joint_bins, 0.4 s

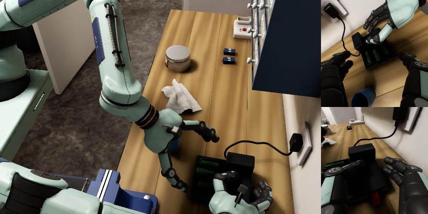R joints 15 78 15 34 16 72 -26, 881 -108 41, 33 85 -40, 91 -40 -9, 50, tips 0 -37 177, 15 35 178, -15 35 178. L joints -9 58 35 92 -120 63 139, 741 -88 95, 68 -5 -73, -39 -87 -30, 131, tips 0 78 177, 15 -76 179, -15 -75 178. Torso joints 531. Camera 727 -585 805, -11 69 -72, 99 15 -1

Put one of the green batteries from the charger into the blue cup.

128 128 128 128 128 128 128 81 128 128 128 128 128 128 128 128 128 127 128 124 136 108 128 148 177 128 122 128 128 139 127 128 139 127 128
